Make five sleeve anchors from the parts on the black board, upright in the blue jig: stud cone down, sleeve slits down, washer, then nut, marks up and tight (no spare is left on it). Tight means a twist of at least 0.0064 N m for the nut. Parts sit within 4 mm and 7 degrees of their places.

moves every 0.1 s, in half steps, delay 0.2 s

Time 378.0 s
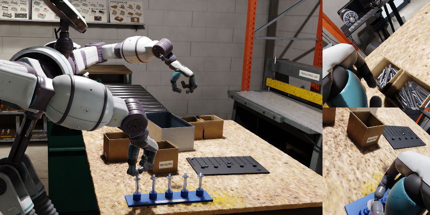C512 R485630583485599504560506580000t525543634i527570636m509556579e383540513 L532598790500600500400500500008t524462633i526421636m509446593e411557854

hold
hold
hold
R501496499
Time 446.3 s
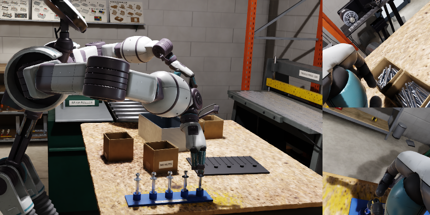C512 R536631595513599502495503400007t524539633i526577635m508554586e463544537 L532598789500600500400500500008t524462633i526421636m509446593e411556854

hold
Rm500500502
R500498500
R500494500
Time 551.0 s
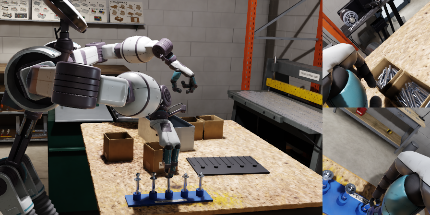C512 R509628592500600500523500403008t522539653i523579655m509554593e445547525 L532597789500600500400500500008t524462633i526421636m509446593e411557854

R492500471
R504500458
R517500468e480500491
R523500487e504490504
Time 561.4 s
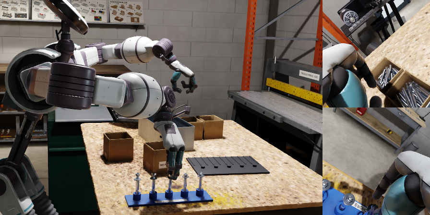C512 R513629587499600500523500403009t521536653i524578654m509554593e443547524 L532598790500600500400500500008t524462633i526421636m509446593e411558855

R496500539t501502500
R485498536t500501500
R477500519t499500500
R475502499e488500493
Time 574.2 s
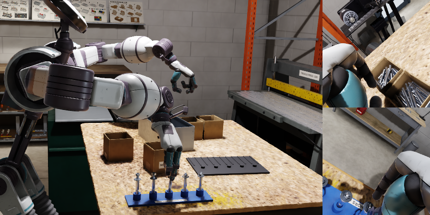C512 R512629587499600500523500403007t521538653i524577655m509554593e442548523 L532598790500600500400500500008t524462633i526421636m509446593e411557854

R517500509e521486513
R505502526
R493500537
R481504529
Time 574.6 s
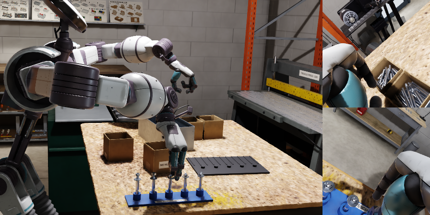C512 R515629589499600500523500403007t521539653i524577655m509554593e446546525 L532597789501600500400501500008t524462633i526421636m509446593e411556854

R477498513
R477498496
R481500488
R483500494
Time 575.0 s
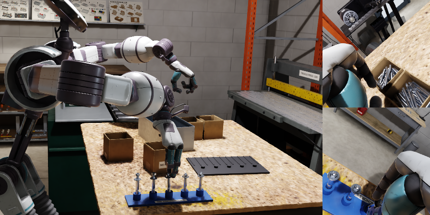C512 R511629593499600500523500403007t521539653i524578655m509554593e447546526 L532598790500600500400500500008t524462633i526421636m509446593e411556854

R483500499
R482500498i500499499
R483500491i500498499
R492500474
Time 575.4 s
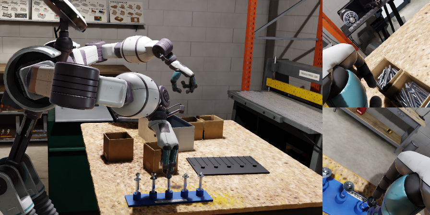C512 R507629592499600500523500403007t521539653i523578655m509554593e444547524 L532598789500600500400500500008t524462633i526421636m509446593e411556854

R503500462
R515500469
R523500489i500501500e503492500
R522500506
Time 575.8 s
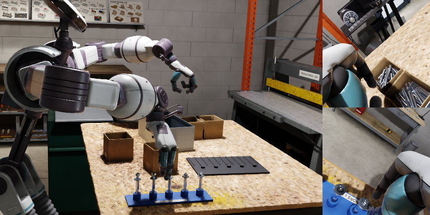C512 R507629586499600500523500403007t521539653i524577655m509554593e438549521 L532597789500600500400500500008t524462633i526421636m509446593e411556854

R521500513
R522498509
R521502499
R518502499
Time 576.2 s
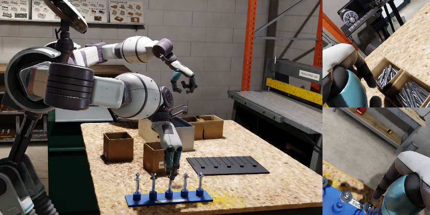C512 R512629588499600500523500403007t521538653i524578655m509554593e443547523 L532598790500600500400500500008t524462633i526421636m509446593e411557855

R517502509
R505502526
R493500537
R482498528e514492509
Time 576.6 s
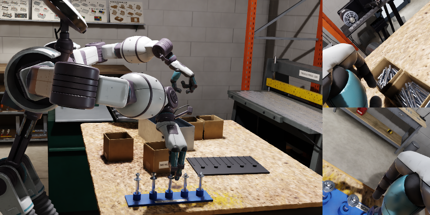C512 R515629589499600500523500403007t521539653i524578655m509554593e446547525 L532597789500600500400500500008t524462633i526421636m509446593e411557854

R476498512e500492503
R477500496e485502490
R481504488e482506490
R483504491
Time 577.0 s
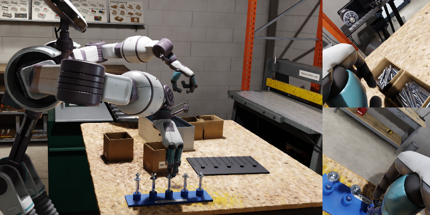C512 R511629593500600500523500403007t521539653i524578654m509554593e447546526 L532597790501600500400501500008t524462633i526421636m509446593e411556854

R482502501i499501501
R479504498
R482500490
R491500473i500497500
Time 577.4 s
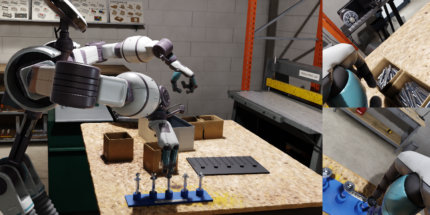C512 R507629592499600500523500403008t521539653i523580655m509554593e444547524 L532598789500600500400500500008t524462633i526421636m509446593e411556854

R504500463i500499500
R516500471
R522500488
R521500505
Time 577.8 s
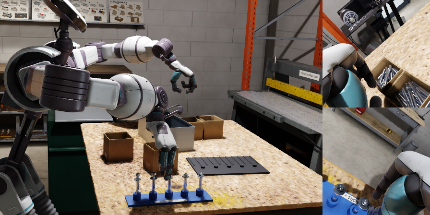C512 R507629586499600500523501403007t521539653i523577655m509554593e439549521 L532597789501600500400501500008t524462633i526421636m509446593e411556854

R521500513
R521500508
R521500499e515488510
R521500499e515488510
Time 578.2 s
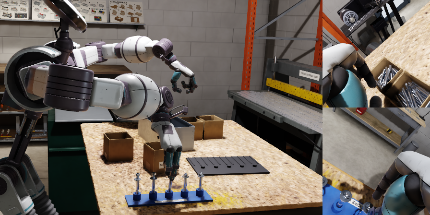C512 R511629587499600500523500403007t520538653i523577655m509554593e442548523 L532598790500600500400500500008t524462633i526421636m509446593e411556854

R518500510
R505502526
R492502535
R482500528
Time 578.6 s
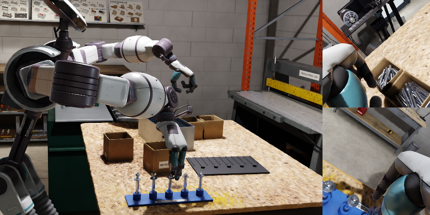C512 R515629589499600500523500403007t521539653i523577655m509554593e446546525 L532598789500600500400500500008t524462633i526421636m509446593e411556854

R477498513
R477498496
R482500490
R483500494i500499499
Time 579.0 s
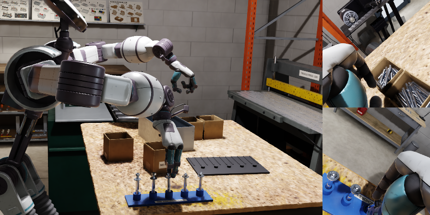C512 R511629593499600500523500403007t521539653i523578656m509554593e447547526 L532598790500600500400500500008t524462633i526421636m509446593e411556854

R482502501
R482500498
R483500494i500498500
R489500494
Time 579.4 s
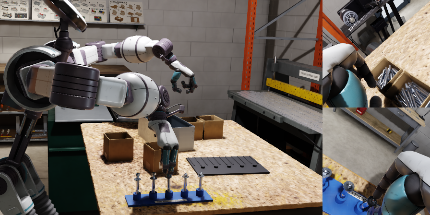C512 R507629592499600500523500403008t521539653i523579655m509554593e445547524 L532598789500600500400500500008t524462633i526421636m509446593e411556854

hold
hold
hold
R500500500
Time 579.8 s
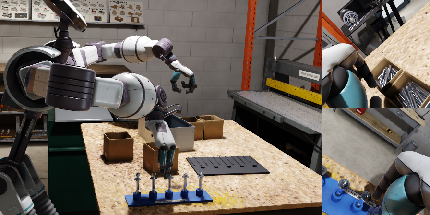C512 R505629591499600500523500403007t521539653i523577655m509554593e442548523 L532597789500600500400500500008t524462633i526421636m509446593e411556854

hold
hold
R502500487
R507500469e474502486
R512500466e476500489
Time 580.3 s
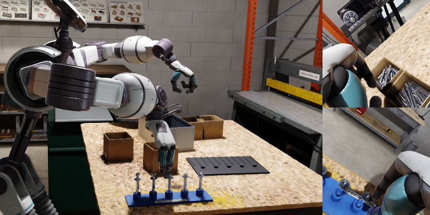C512 R505629591499600500523500403007t521539653i523577655m509554593e442548523 L532598789500600500400500500008t524462633i526421636m509446593e411556854

R518500481
R523498498
R519502512
R522500512
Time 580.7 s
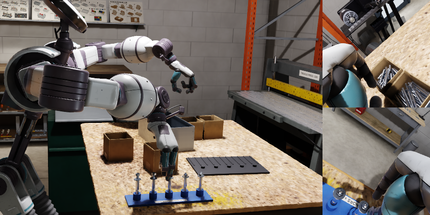C512 R508629585499600500523501403007t521539653i523577655m509554593e440548522 L532597789501600500400501500008t524462633i526421636m509446593e411556854

R523500504
R520502498
R517502503
R509502519
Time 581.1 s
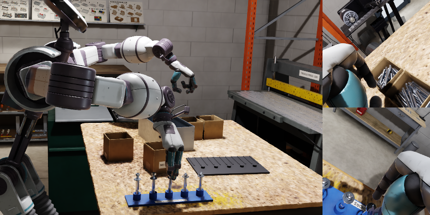C512 R513629587499600500523500403007t521538653i523577655m509554593e443547524 L532598790500600500400500500008t524462633i526421636m509446593e411556854

R497500535e529488516
R488500534
R480498519
R476500501
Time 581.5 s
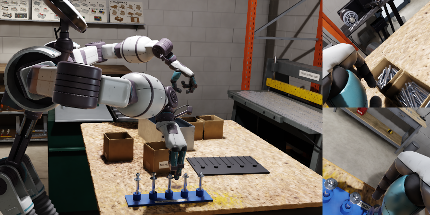C512 R514629591499600500523500403007t521539653i523577655m509554593e447546526 L532597789500600500400500500008t524462633i526421636m509446593e411557854

R479500489
R482502490i500501500
R482502498
R479504501
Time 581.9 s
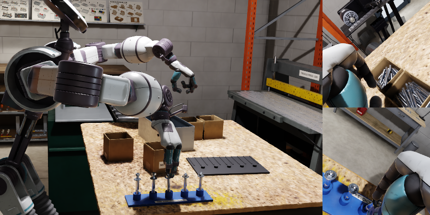C512 R510629592500600500523500403007t521539653i524577655m509554593e445547525 L532597789500600500400500500008t524462633i526421636m509446593e411557854

R482502495
R489500480
R500500465i500498500
R510500466i500499500e474502486
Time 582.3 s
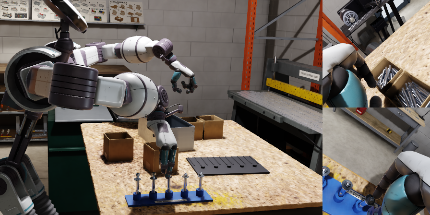C512 R506629591499600500523500403008t521539653i523579655m509554593e443548524 L532598789500600500400500500008t524462633i526421636m509446593e411557854

R520500481e493494496
R524500499
R522498512
R519500512
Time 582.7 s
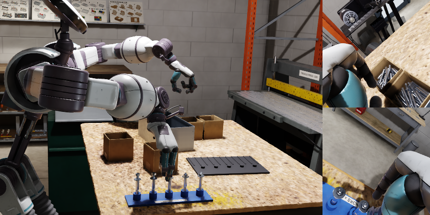C512 R508629585499600500523501403007t521539653i524577655m509554593e440548522 L532598789500600500400500500008t524462633i526421636m509446593e411558854

R520500501
R520502498
R520502503
R512500519
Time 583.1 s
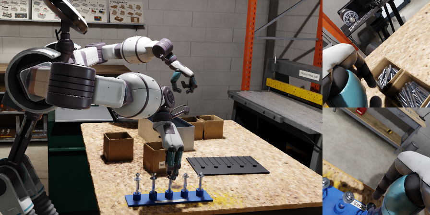C512 R513629587499600500523500403008t521538654i524577655m509554593e443547524 L532598790500600500400500500008t524462633i526421636m509446593e411558855

R497500535
R485500533
R477500519
R476500501e489498494
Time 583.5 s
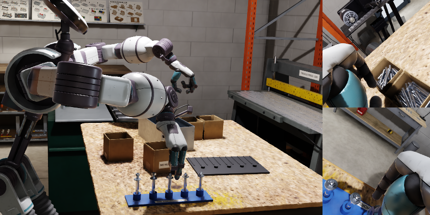C512 R514629591499600500523500403007t521539653i524577655m509554593e447547526 L532598789500600500400500500008t524462633i526421636m509446593e411558854

R480500491e482500490
R483502491e486498494
R482504498
R480504499
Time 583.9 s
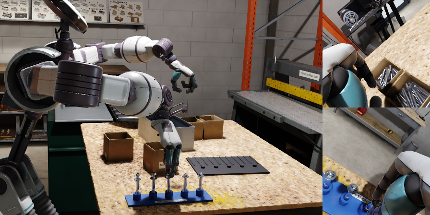C512 R510628592500600500523500403007t521539653i524577655m509554593e446546525 L532597789501600500400501500008t524462633i526421636m509446593e411557854

R482502495
R488500481i500498499
R500498465
R511500465
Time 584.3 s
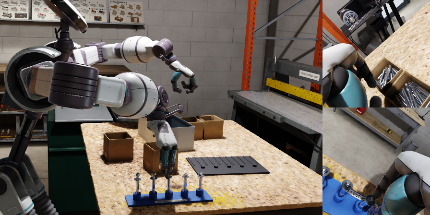C512 R506629591499600500523500403007t521539653i523578655m509554593e442548523 L532598789500600500400500500008t524462633i526421636m509446593e411557854

R520500481
R523500498
R522500512
R519500512
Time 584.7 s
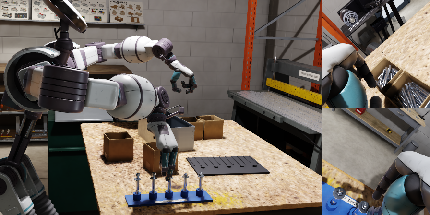C512 R508629585499600500523501403007t521539653i524577654m509554593e439549522 L532597789500600500400500500008t524462633i526421636m509446593e411557854

R521500502
R520502498e512490507
R520502503
R512500519
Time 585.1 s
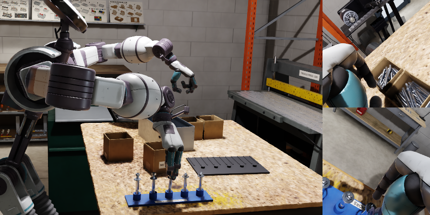C512 R513629587499600500523500403008t521538654i524577654m509554593e443547524 L532598790500600500400500500008t524462633i526421636m509446593e411557855

R497500535
R485500533
R477500519
R476500501
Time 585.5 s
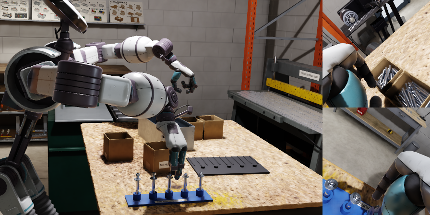C512 R514629592499600500523500403007t521539653i524577654m509554593e448546526 L532598789500600500400500500008t524462633i526421636m509446593e411557854

R480500491
R483500491
R482502498i500501501
R480504499
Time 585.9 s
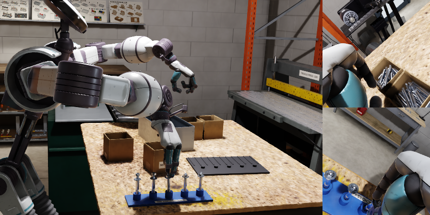C512 R510629592500600500523500403007t521539653i524577654m509554593e446547525 L532597789500600500400500500008t524462633i526421636m509446593e411557854

R480502494
R485500492
R493500496e494494500
Le500500500
